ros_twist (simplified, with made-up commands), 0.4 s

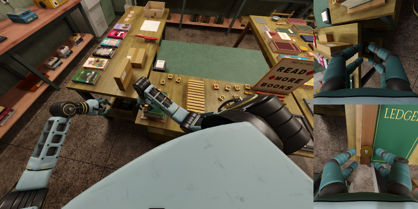R 443 -140 117, 0 0 -100, -58 -81 0, 42, tips 18 -29 131, 19 29 131, -19 28 131, -19 -28 131. L 525 75 188, 27 -54 -80, -63 52 -57, 11, tips 19 13 131, 19 -14 131, -19 -14 131, -19 14 131. Base. Head -30 60. Camera 112 -33 740, 43 -25 -87, -50 -87 0

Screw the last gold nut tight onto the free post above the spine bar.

right_twist: {linear: {x: -0.006, y: -0.023, z: 0.007}, angular: {x: 0.00, y: 0.00, z: 1.35}}
right_gripper: {position: 0.041}
right_thumb: {thumb_x: 0.000, thumb_y: 0.000, thumb_z: 0.000}
right_index: {index_x: 0.000, index_y: 0.000, index_z: 0.000}
right_middle: {middle_x: 0.000, middle_y: 0.003, middle_z: 0.000}
right_ring: {ring_x: 0.000, ring_y: 0.000, ring_z: 0.000}
left_twist: {linear: {x: 0.000, y: 0.000, z: 0.000}, angular: {x: 0.00, y: 0.00, z: 0.00}}
left_gripper: {position: 0.011}
left_thumb: {thumb_x: 0.000, thumb_y: 0.000, thumb_z: 0.000}
left_index: {index_x: 0.000, index_y: 0.000, index_z: 0.000}
left_middle: {middle_x: 0.000, middle_y: 0.000, middle_z: 0.000}
left_ring: {ring_x: 0.000, ring_y: 0.000, ring_z: 0.000}
cmd_vel: {linear: {x: 0.000, y: 0.000}, angular: {z: 0.000}}
head: {pan: 0.00, tilt: 0.00}
